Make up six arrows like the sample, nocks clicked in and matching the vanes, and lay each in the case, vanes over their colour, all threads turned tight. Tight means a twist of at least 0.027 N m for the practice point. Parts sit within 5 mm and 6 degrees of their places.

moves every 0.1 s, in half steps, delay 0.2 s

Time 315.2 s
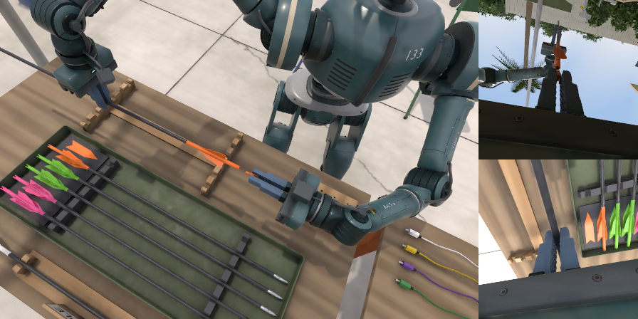C560 R432625361500600500454500411007e474551420 L518622316411500546454500411007e632640322

L498500502493500505500
L495500505485500508500
L493500505481500509500
L492500503481500511500
L492500503481500511500
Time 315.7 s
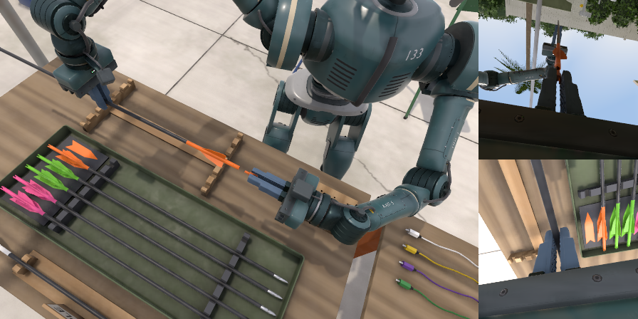C560 R432625361500600500454500411007e474551420 L517622316411500546454494412007e632640322

L493498505483500509500
L493498505491500505500
L492500503496500503500
L490502503
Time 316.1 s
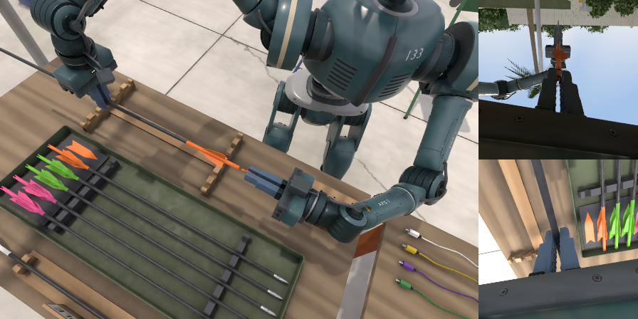C560 R432625361500600500454500411007e474551420 L516621317411500546455478414007e630641323

L491500505
L493500505
L493500505
L493500505
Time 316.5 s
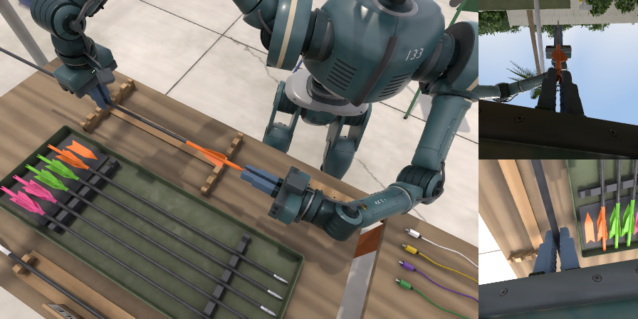C560 R432625361500600500454500411007e474551420 L514621318411500546455476414007e628641323

L494500503
hold
hold
L496500503
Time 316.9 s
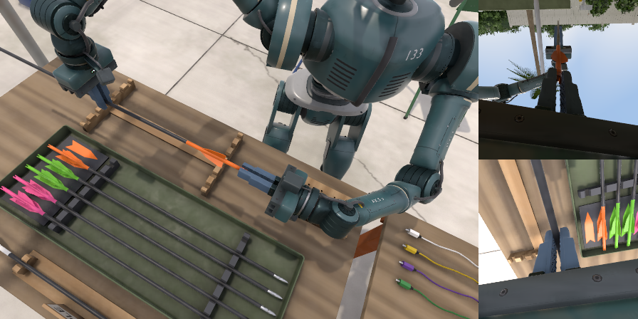C560 R432625361500600500454500411007e474551420 L512621319411500546455476414007e627640324

L494500503
L493500505
L489498508
L487498508
L485500510
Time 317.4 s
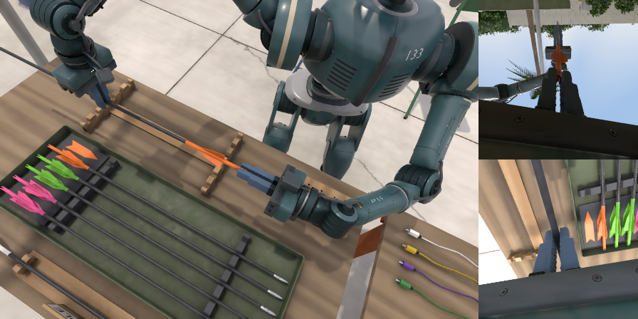C560 R431625362500600500453500412007e474551420 L512622319411500546455476414007e627640324

hold
L488498512
hold
hold
hold
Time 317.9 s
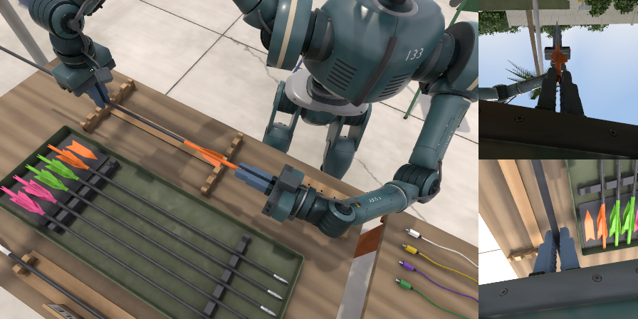C560 R431625362499600500453500412007e474551420 L511622319411500546455476414007e626640324

L493498509
L497498507
L501498504
L503498504
L506498501
L506500499
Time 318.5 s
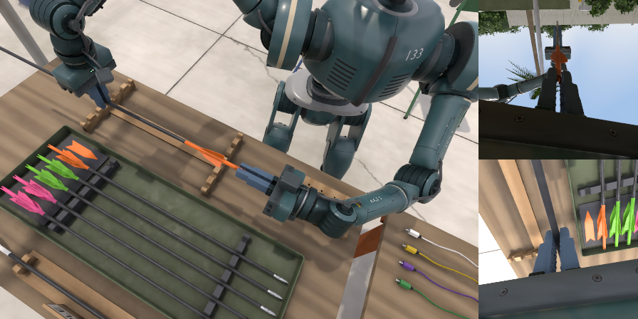C560 R431625362499600500453500412007e474551420 L512622319411500546455476414007e626640324

L504500497
hold
hold
L502500498500500500513
